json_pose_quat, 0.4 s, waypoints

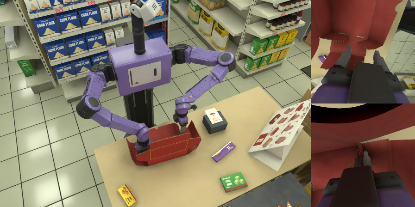R 461 -126 833, 31 -2 -95, -7 -100 0, 7. L 376 130 923, 0 1 -100, -100 6 0, 68. Base. Camera 1141 -296 2181, -60 21 -77, 35 94 -1
{"right": {"position": [0.461, -0.126, 0.833], "rotation": [0.005, 0.987, -0.032, 0.155], "gripper": 0.007}, "left": {"position": [0.376, 0.130, 0.923], "rotation": [0.005, -0.686, 0.727, 0.002], "gripper": 0.068}, "base": [0.000, 0.000, 0.000]}

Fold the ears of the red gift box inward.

{"right": {"position": [0.463, -0.126, 0.825], "rotation": [0.006, 0.988, -0.030, 0.149], "gripper": 0.000}, "left": {"position": [0.377, 0.130, 0.900], "rotation": [0.004, -0.686, 0.727, 0.003]}}
